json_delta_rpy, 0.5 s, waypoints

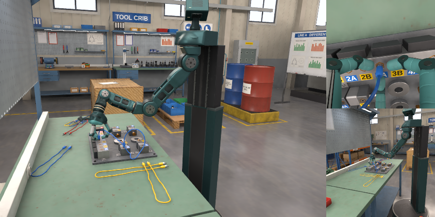R 506 -282 912, 0 1 -100, -94 -35 0, 27, tips 0 -22 136, 19 11 136, -19 11 137. Base. Camera 1268 820 1414, -74 -63 -24, -65 76 2

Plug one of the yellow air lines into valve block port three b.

{"arm": {"position": {"x": 0.1, "y": -0.2, "z": 32.4}, "thumb": {"thumb_x": 0.0, "thumb_y": 0.1, "thumb_z": 0.0}, "index": {"index_x": 0.4, "index_y": 0.0, "index_z": 0.0}, "middle": {"middle_x": -0.1, "middle_y": 0.1, "middle_z": 0.1}}}
